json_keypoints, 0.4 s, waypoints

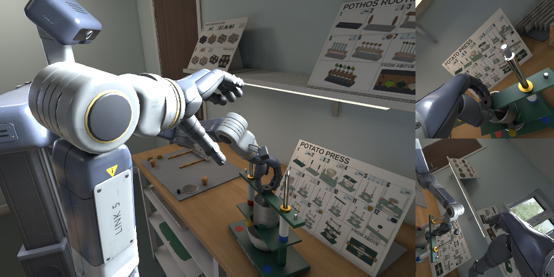R 320 -361 539, 67 23 -71, 36 73 58, 96, tips 15 -12 123, 21 106 124, 4 106 125, -13 107 122, -28 104 102. L 536 -129 237, -1 0 -100, -98 -19 1, 28, tips 15 -25 124, 24 -68 125, 6 -69 125, -9 -41 56, -22 -40 51. Base. Camera 192 -739 675, 25 90 -37, 96 -28 -6
{"right": {"points": [240.2, -388.8, 623.5, 299.6, -403.6, 505.0, 341.2, -318.6, 572.1], "thumb": [14.9, -12.0, 123.1], "index": [21.1, 105.7, 124.2], "middle": [4.0, 106.3, 125.3], "ring": [-12.5, 106.7, 121.6], "little": [-28.1, 104.4, 102.2]}, "left": {"points": [537.2, -128.8, 356.7, 512.5, -133.2, 236.9, 559.7, -124.3, 236.5], "thumb": [15.2, -25.2, 124.4], "index": [24.2, -67.9, 125.0], "middle": [6.5, -68.6, 124.6], "ring": [-9.0, -41.0, 56.4], "little": [-21.9, -40.4, 51.2]}, "base": [0.0, 0.0, 0.000]}

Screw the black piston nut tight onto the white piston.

{"right": {"points": [240.4, -388.4, 623.5, 299.9, -403.2, 505.2, 341.4, -318.2, 572.3]}, "left": {"points": [535.4, -129.7, 358.0, 521.1, -147.7, 238.0, 548.5, -111.7, 237.9], "thumb": [15.1, -28.9, 124.4], "index": [24.2, -65.4, 125.0], "middle": [6.5, -65.5, 124.9], "ring": [-10.0, -40.0, 66.4], "little": [-20.9, -39.4, 59.2]}, "base": [-0.1, 0.0, 0.000]}
